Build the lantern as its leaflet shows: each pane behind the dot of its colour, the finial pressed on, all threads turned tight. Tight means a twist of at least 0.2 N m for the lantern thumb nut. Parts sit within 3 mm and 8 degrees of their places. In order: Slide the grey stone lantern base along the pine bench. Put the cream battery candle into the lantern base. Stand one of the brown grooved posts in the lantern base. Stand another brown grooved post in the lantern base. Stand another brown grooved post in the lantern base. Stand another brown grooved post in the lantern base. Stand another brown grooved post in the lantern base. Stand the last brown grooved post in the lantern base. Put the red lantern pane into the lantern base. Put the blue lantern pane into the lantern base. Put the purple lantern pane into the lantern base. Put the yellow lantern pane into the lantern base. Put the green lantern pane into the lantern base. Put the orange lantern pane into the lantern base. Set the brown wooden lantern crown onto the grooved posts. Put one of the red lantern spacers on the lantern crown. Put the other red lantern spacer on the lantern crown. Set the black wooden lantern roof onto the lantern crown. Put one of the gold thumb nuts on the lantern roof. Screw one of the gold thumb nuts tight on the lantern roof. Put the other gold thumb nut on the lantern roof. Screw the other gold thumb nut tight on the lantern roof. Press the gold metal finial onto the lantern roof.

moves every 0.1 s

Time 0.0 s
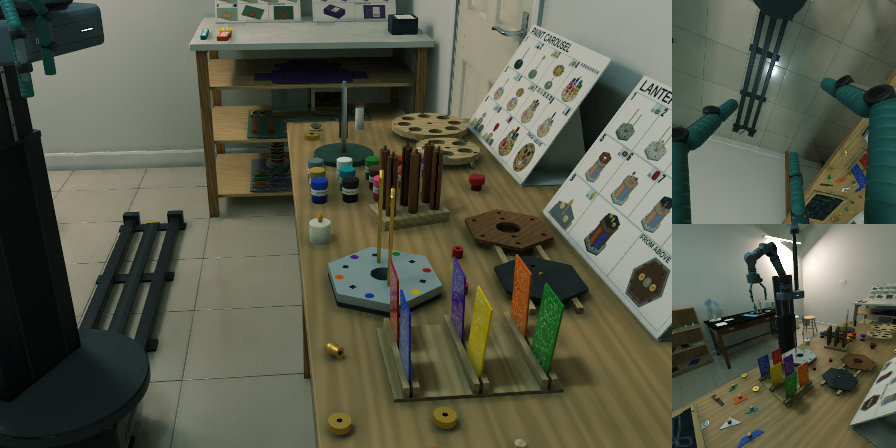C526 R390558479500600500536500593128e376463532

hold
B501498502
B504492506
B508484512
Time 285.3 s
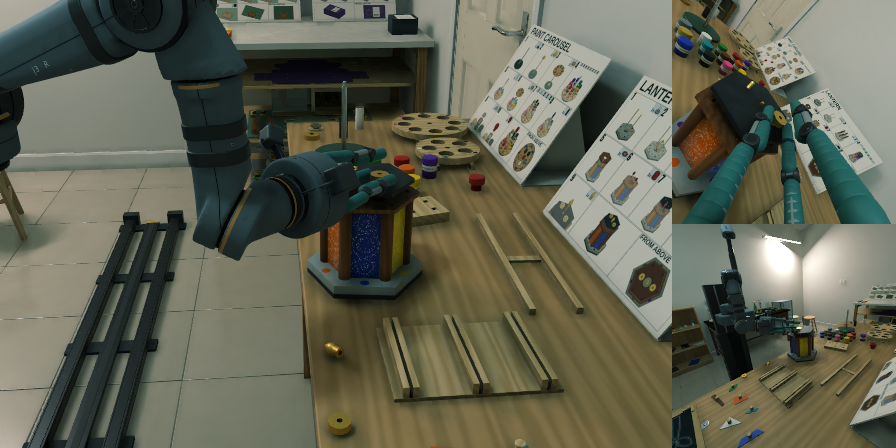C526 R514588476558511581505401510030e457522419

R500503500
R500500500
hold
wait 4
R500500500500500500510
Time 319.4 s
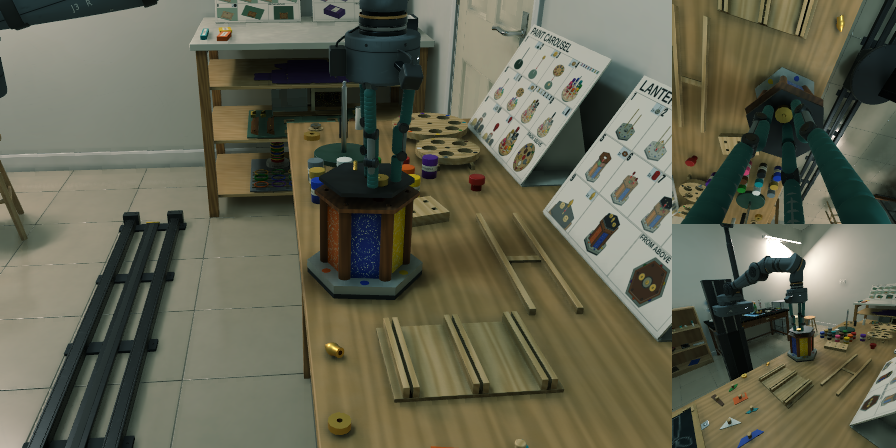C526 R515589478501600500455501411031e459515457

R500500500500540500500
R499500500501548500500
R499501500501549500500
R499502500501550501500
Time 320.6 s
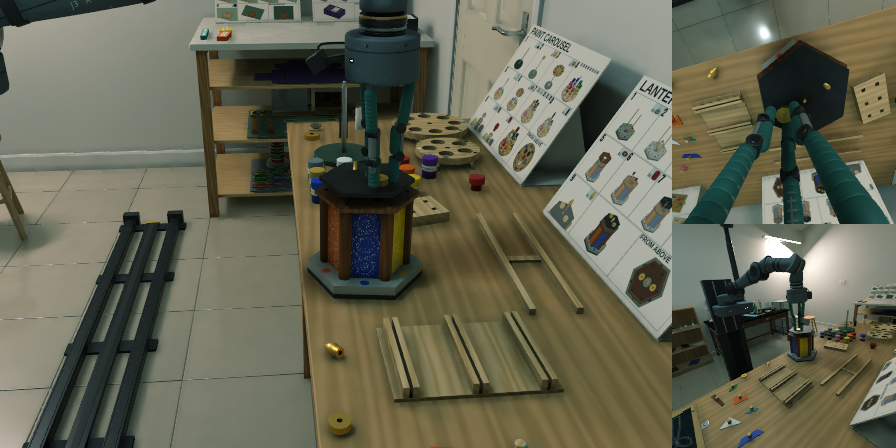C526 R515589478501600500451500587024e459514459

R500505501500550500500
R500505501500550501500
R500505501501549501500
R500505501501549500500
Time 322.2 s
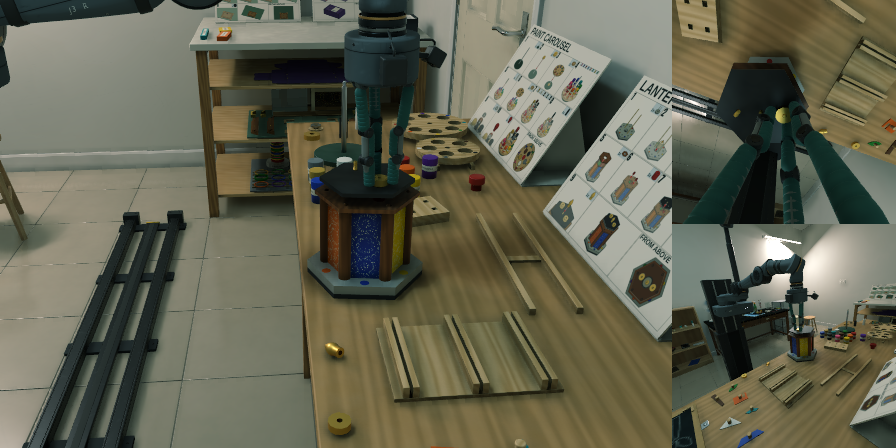C526 R515589478501600500594499465024e458519463

R500505499500518500500
R500505499500517500500
R500505500500517501500
R501501500500497500500
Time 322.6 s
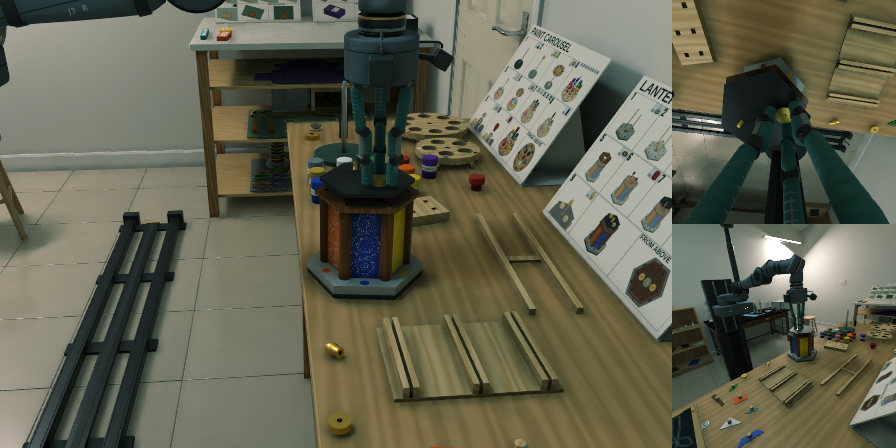C526 R515589478501600500582499443024e458520464

hold
hold
hold
hold
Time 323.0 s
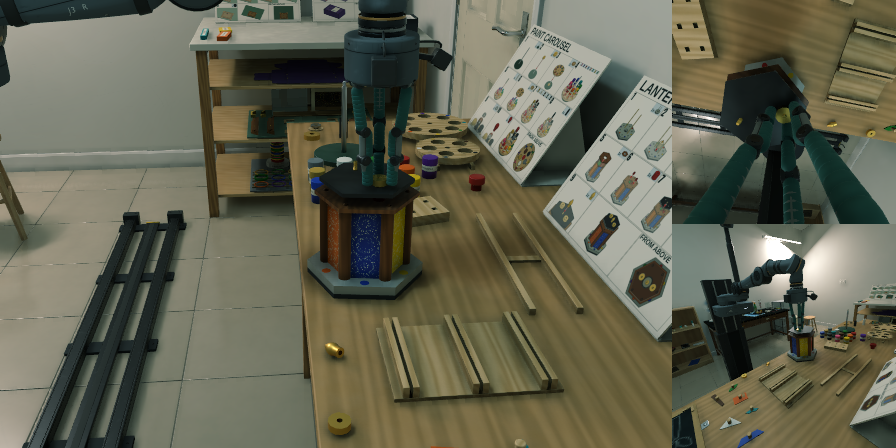C526 R515589478502600500587499450024e457519464

R501501500500502500500
R501502500500513500500
R501503500500525500500
R501503500500529500500
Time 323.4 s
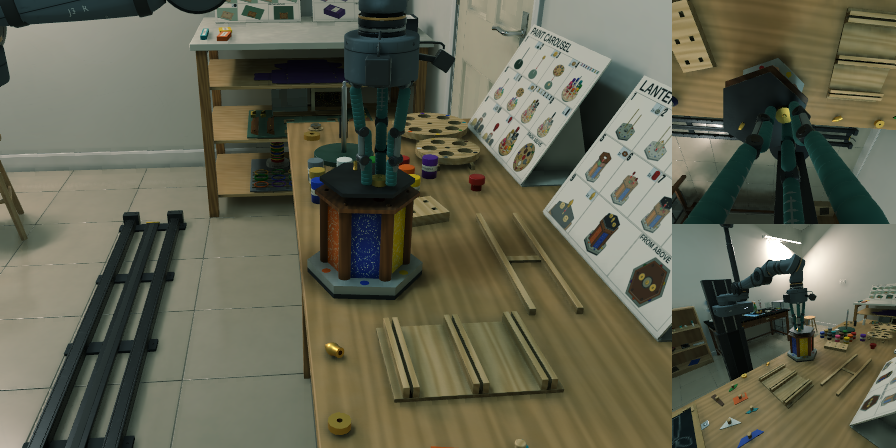C526 R515589478502600500577499436024e458520464

R501504500501529500500
R500504500501529500500
R500504500500526500500
R500504501500516501500
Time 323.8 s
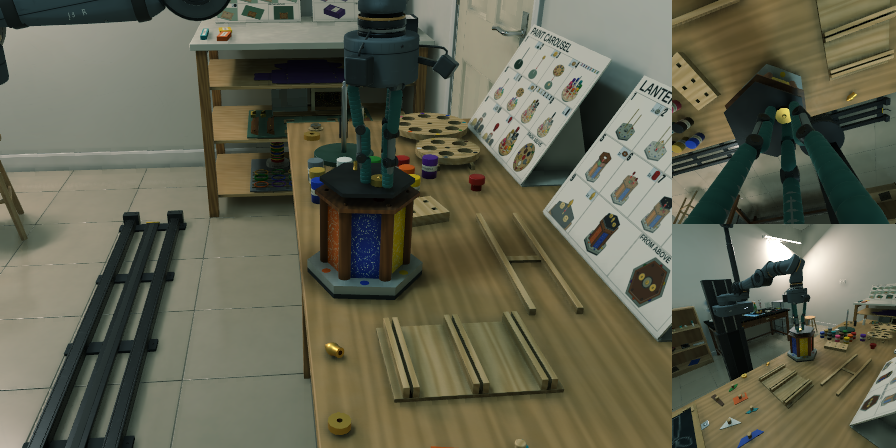C526 R516589478502600500546499411024e457522465

hold
hold
R500500501500500500500
hold
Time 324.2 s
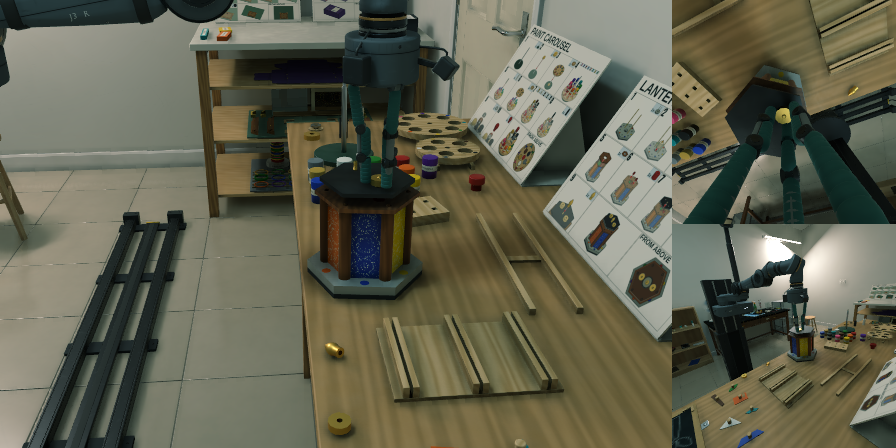C526 R516590478501600500542499409024e458522464

hold
hold
hold
R500500501500500500510
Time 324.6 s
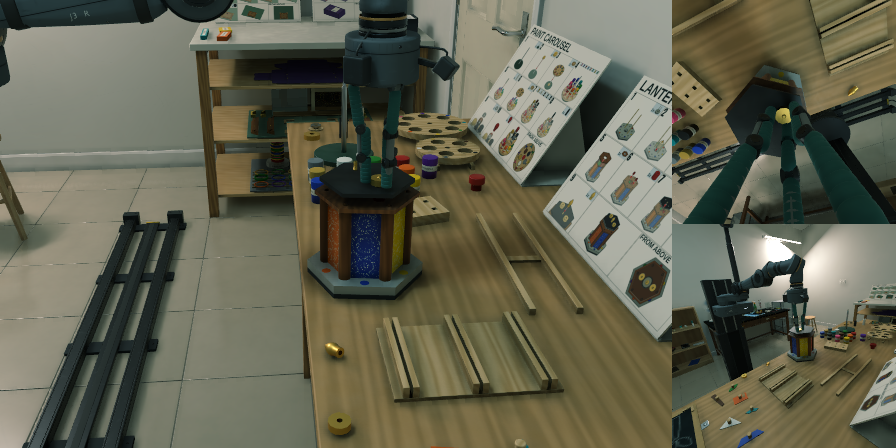C526 R516590478501600500543499410025e458522464

R500500501500500500507
hold
hold
R500500499500490500500
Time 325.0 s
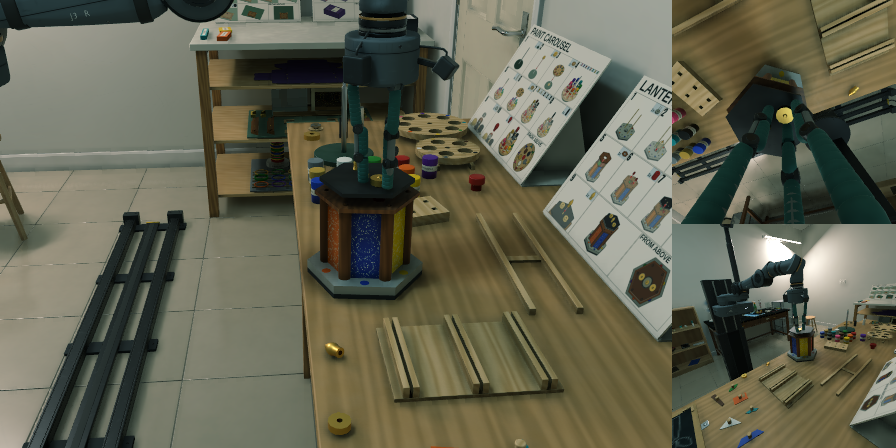C526 R516590479501600500544499410031e458522464

R500500499500469500500
R500499500500452500500
R500499500500447500500
R500499499500447500500
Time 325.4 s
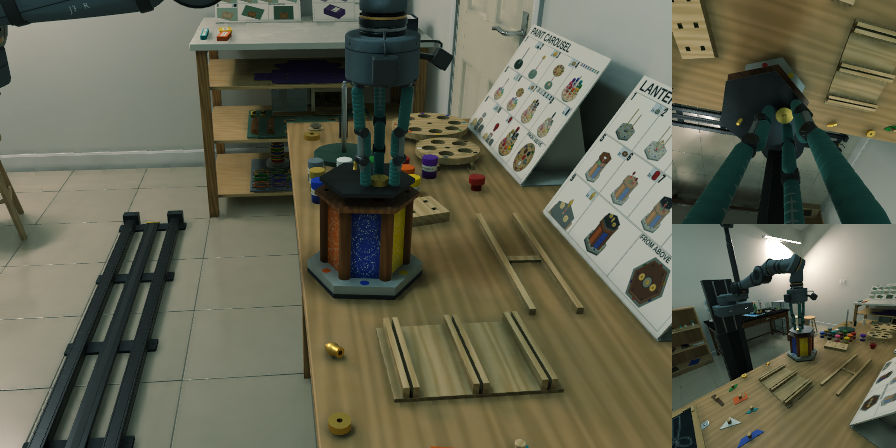C526 R515589478501600501592499460031e458518463

R500499500500446500500
R500499500500456499500
R500500500500478500500
hold
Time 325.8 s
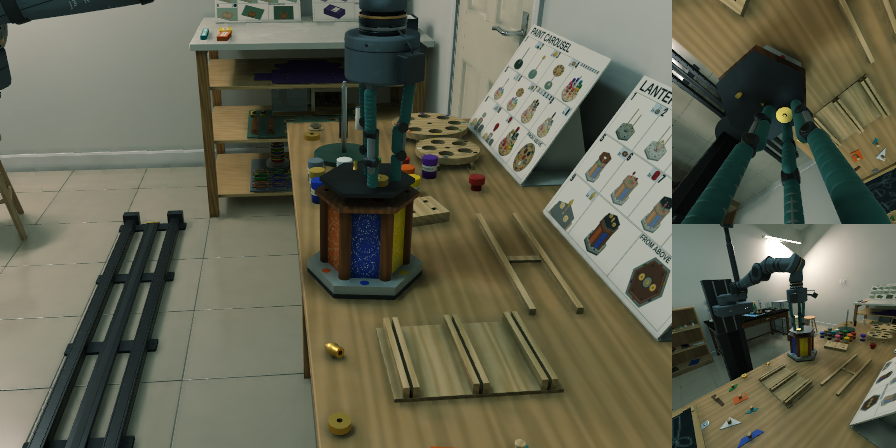C526 R515589479501600501600499509031e458515462

R501501500500500500500
R500500500
hold
hold
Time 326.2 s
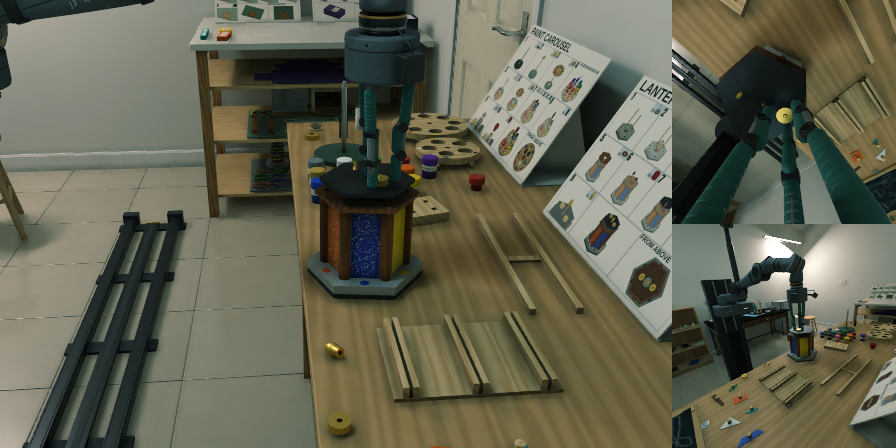C526 R515589479501600501600499509031e458515462

R501500499500500500481
hold
hold
hold
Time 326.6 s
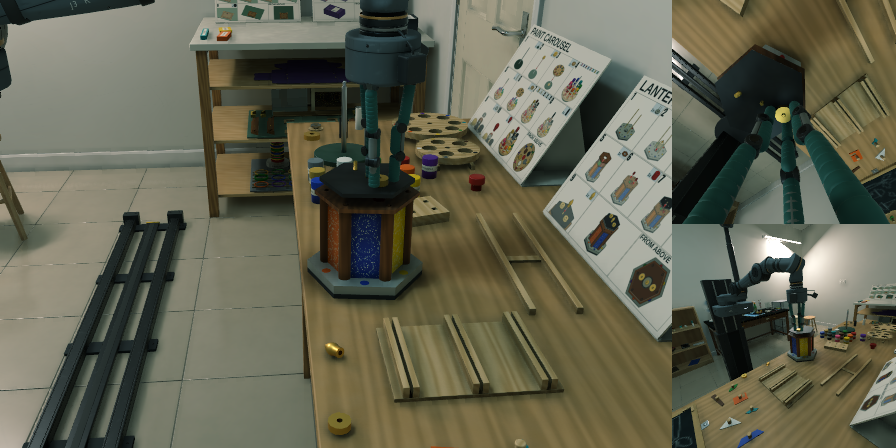C526 R516589478501600501600499509025e458515462

hold
R500501501
R500502501
R500504501
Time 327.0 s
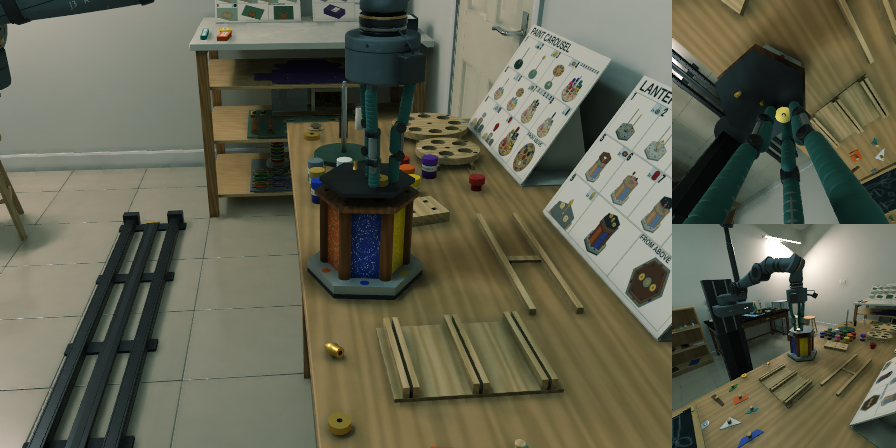C526 R515589478501600501600499509024e458515462

R500505501
hold
R500505502500506500500
R500505502500518500500
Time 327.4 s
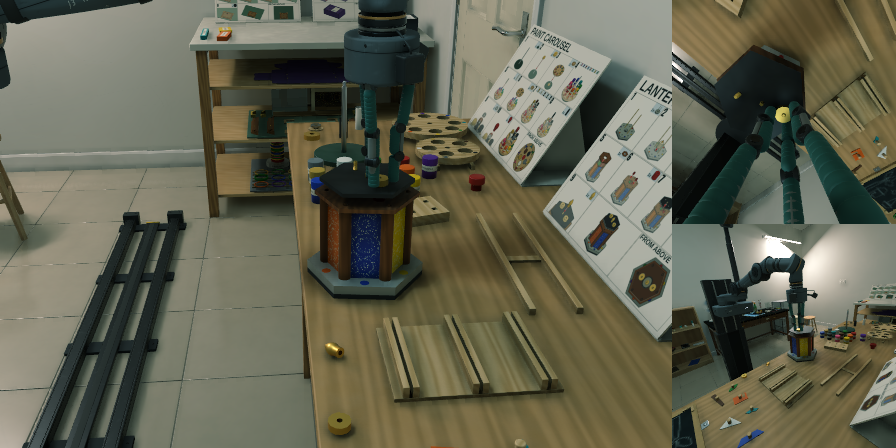C526 R515589478502600501600498504024e458515462

R500505501501527501500
R500505501501530501500
R500505501501530501500
R500504502500529501500
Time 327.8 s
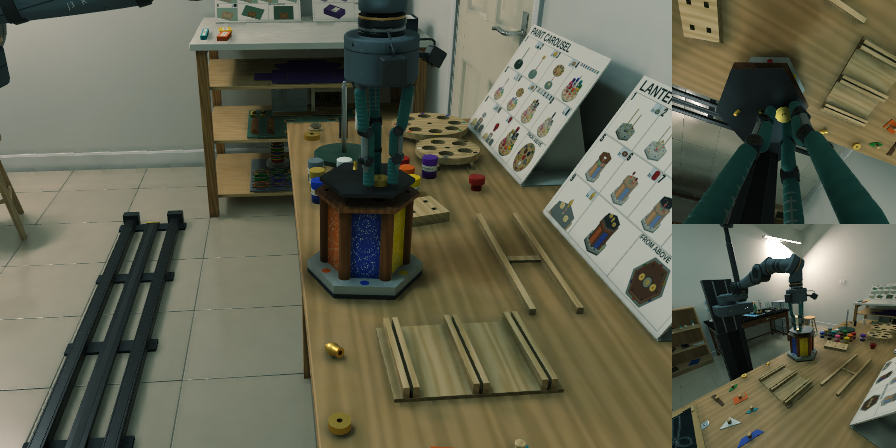C526 R515589478501600501593499464025e458516463

R501504501500524501500
R501504501500513500500
hold
hold
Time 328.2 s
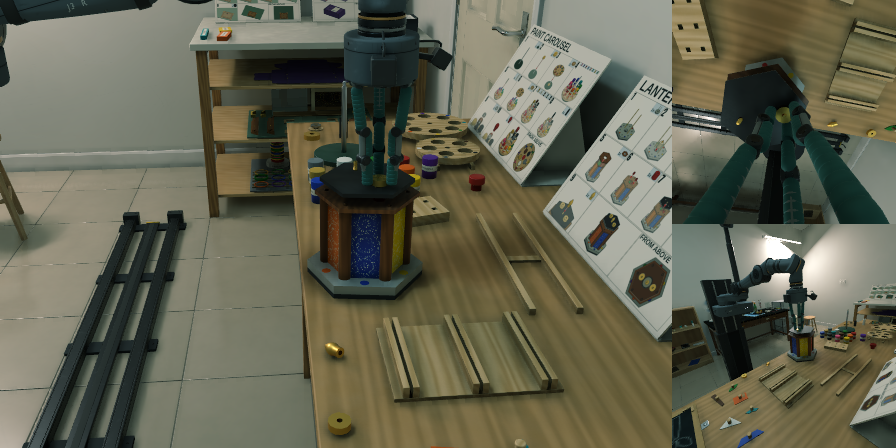C526 R515589478502600501587499450024e458517463

R501501500500500500500
hold
hold
hold
R500500500
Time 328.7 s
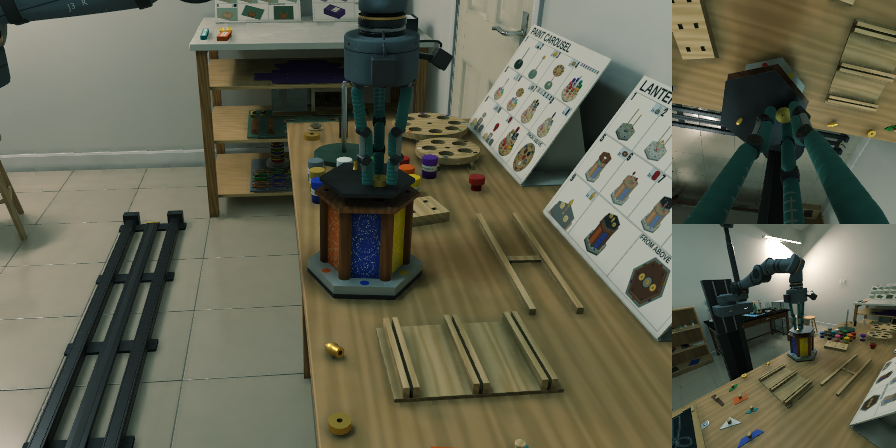C526 R515589478502600501587499450024e457517463

hold
hold
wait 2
R500500500500500500510
R500500500500500500509
